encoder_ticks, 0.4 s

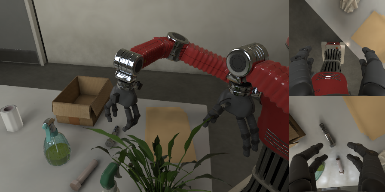R joints 141 48 -112 79 -78 92 98, 658 -378 118, 14 -10 -99, -33 93 -14, 62, tips 18 -43 147, 18 35 147, -18 35 147, -18 -35 147. L joints 130 5 -73 87 -69 108 -1, 467 -64 186, 0 0 -100, 0 -100 0, 126, tips 18 74 147, 18 -74 147, -18 -74 147, -18 74 147. Torso joints 162. Camera 962 232 642, -47 -71 -53, -83 56 -1
3656,2591,772,2951,1157,3098,3166,62,18,-43,147,18,35,147,-18,35,147,-18,-35,147,3527,2102,1213,3039,1265,3278,2036,126,18,74,147,18,-74,147,-18,-74,147,-18,74,147,162

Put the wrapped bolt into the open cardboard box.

3564,2447,792,2749,1119,3022,3029,48,18,-32,147,18,31,147,-18,31,147,-18,-31,147,3526,2103,1213,3039,1265,3278,2036,126,18,74,147,18,-74,147,-18,-74,147,-18,74,147,162
